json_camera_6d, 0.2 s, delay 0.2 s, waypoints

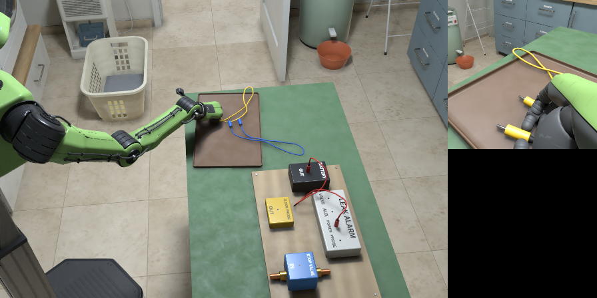R -59 -123 1983, -15 29 94, 93 -29 24, 3, tips 18 34 106, 18 60 107, 7 43 74, -10 40 66. Base. Camera 1336, -3 -70 -72
{"arm": {"position": [-0.059, -0.123, 1.983], "rotation": [-0.342, -0.911, 0.231, 0.928, -0.289, 0.235], "gripper": 0.003, "thumb": [0.018, 0.034, 0.106], "index": [0.018, 0.060, 0.107], "middle": [0.007, 0.043, 0.074], "ring": [-0.010, 0.040, 0.066]}, "base": [0.000, 0.000, 0.000]}

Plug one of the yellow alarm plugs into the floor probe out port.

{"arm": {"position": [-0.060, -0.122, 1.984], "rotation": [-0.331, -0.913, 0.241, 0.934, -0.279, 0.226], "gripper": 0.000, "thumb": [0.017, 0.036, 0.106], "index": [0.019, 0.056, 0.107], "middle": [0.007, 0.043, 0.074], "ring": [-0.010, 0.040, 0.065]}, "base": [0.000, 0.000, 0.001]}
